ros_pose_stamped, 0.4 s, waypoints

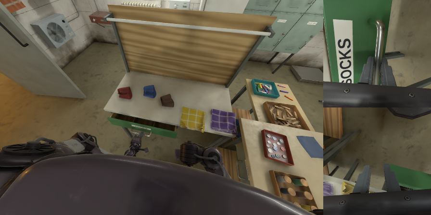R 272 -95 900, 22 -13 -97, -25 95 -18, 24. L 391 231 693, 89 -2 -46, -46 1 -89, 12. Base. Head 12 56. Camera 126 15 1534, 54 11 -83, 20 -98 0
right_pose: {position: {x: 0.2716, y: -0.0949, z: 0.8998}, orientation: {x: -0.135, y: 0.982, z: -0.078, w: 0.103}}
right_gripper: {position: 0.0241}
left_pose: {position: {x: 0.3911, y: 0.2312, z: 0.6930}, orientation: {x: -0.598, y: 0.611, z: -0.371, w: 0.362}}
left_gripper: {position: 0.0117}
base: {forward: 0.0000, left: 0.0000, turn_left: 0.000}
head: {pan: 0.201, tilt: 0.978}

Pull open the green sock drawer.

right_pose: {position: {x: 0.2711, y: -0.0948, z: 0.9000}, orientation: {x: -0.135, y: 0.982, z: -0.078, w: 0.104}}
left_pose: {position: {x: 0.2555, y: 0.2340, z: 0.6925}, orientation: {x: -0.599, y: 0.613, z: -0.369, w: 0.359}}
left_gripper: {position: 0.0000}
base: {forward: 0.0001, left: 0.0000, turn_left: 0.000}
